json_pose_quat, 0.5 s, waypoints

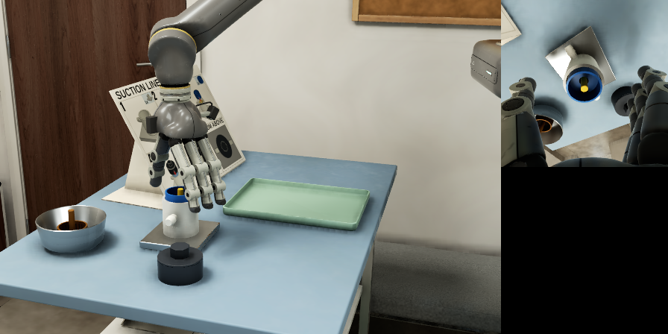R 745 119 962, -2 2 -100, -72 70 3, 152, tips 0 -91 176, 30 90 178, 0 90 179, -30 90 178. Base. Camera 495 1315 1394, 9 -95 -31, -100 -9 1
{"arm": {"position": [0.745, 0.119, 0.962], "rotation": [0.008, 0.389, -0.921, -0.013], "gripper": 0.152, "thumb": [0.000, -0.091, 0.176], "index": [0.030, 0.090, 0.178], "middle": [0.000, 0.090, 0.179], "ring": [-0.030, 0.090, 0.178]}, "base": [0.000, 0.000, 0.000]}

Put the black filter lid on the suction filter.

{"arm": {"position": [0.752, 0.163, 0.988], "gripper": 0.137, "thumb": [0.000, -0.080, 0.177], "index": [0.030, 0.079, 0.178], "middle": [0.000, 0.078, 0.179], "ring": [-0.030, 0.079, 0.179]}}
